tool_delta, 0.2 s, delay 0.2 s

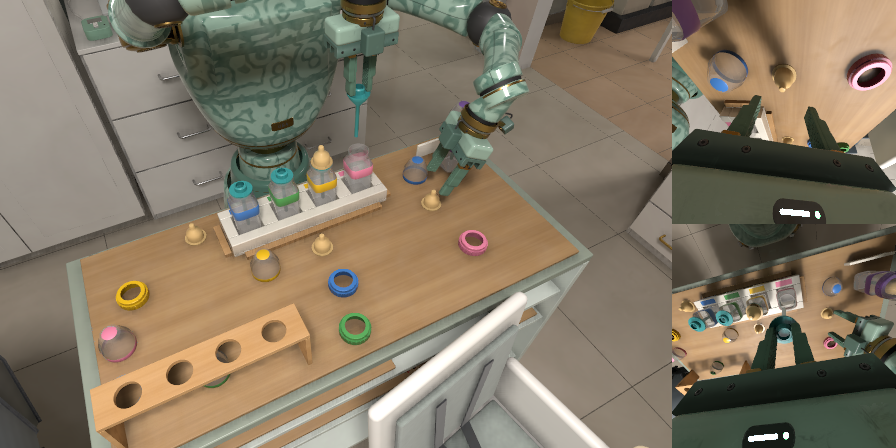R 39 443 702, -1 100 0, 89 1 45, 22. L 206 631 668, -35 93 -8, 21 0 -98, 62. Base. Camera 725, 0 76 65, 100 0 0

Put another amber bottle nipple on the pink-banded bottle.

R499506578499500500496 L499501500500500500500 B500500500
